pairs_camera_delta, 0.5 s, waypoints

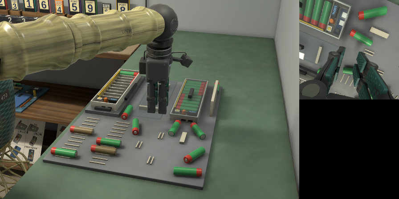R 23 10 1006, -1 84 54, -15 53 -84, 29. Camera 541, 1 -90 -44

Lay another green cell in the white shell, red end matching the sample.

position x=+59 y=+90 z=-168 rotation rx=-5.4 ry=-2.5 rz=-0.9
